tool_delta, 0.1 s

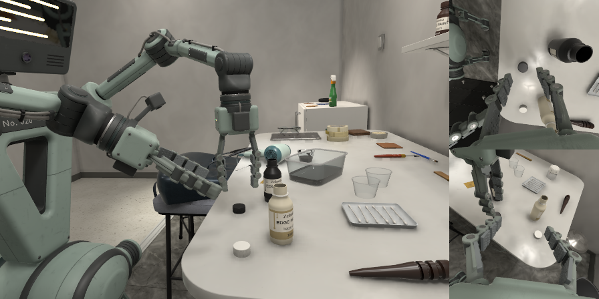R -41 155 468, 79 57 20, 25 0 -97, 94. L 20 193 578, -1 100 0, 98 1 19, 56. Camera 267, -1 21 98, 100 6 0

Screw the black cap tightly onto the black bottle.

R500501500500500500497 L500500499500500500500
